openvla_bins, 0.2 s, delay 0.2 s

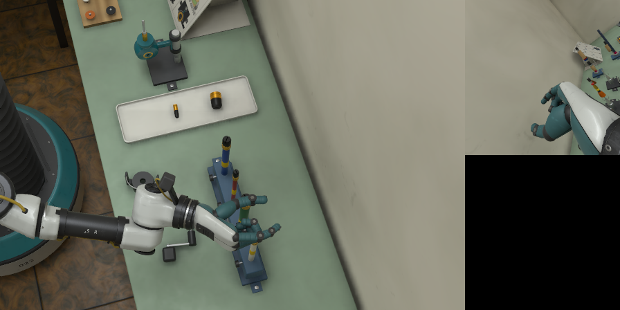R 66 113 1475, 93 -29 23, 37 79 -50, 30, tips 15 16 125, 15 78 125, 7 44 74, -10 40 66, -22 39 60. Base. Camera 1708, 4 -42 -91

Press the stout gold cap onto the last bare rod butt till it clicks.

128 128 128 128 128 128 80 128 128 128 128 128 128 128 128 128 128 128 128 128 128 128 128 128 128
